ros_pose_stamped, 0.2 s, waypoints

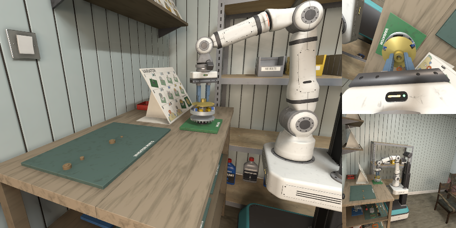R 451 91 967, 0 0 -100, 84 55 0, 27. Base. Camera 279 888 1117, 37 -89 -26, -93 -38 -2
pose: {position: {x: 0.4506, y: 0.0908, z: 0.9669}, orientation: {x: -0.475, y: -0.880, z: 0.000, w: 0.001}}
gripper: {position: 0.0269}
base: {forward: 0.0000, left: 0.0000, turn_left: 0.000}

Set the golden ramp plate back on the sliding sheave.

pose: {position: {x: 0.4507, y: 0.0908, z: 0.9617}, orientation: {x: -0.475, y: -0.880, z: 0.000, w: 0.001}}
gripper: {position: 0.0176}
base: {forward: -0.0002, left: 0.0000, turn_left: 0.000}
